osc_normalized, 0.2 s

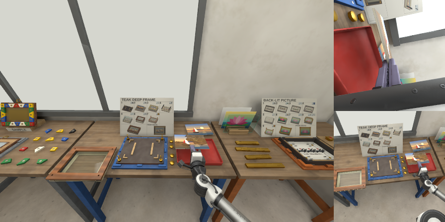R 743 -144 88, 99 0 -13, 13 0 99, 2. Base. Camera 260 1 628, 86 1 -51, 1 -100 0

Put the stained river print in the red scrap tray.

[0.042, -0.193, -0.065, 0.000, 0.124, 0.010, 1.00, 0.000, 0.000, 0.000]
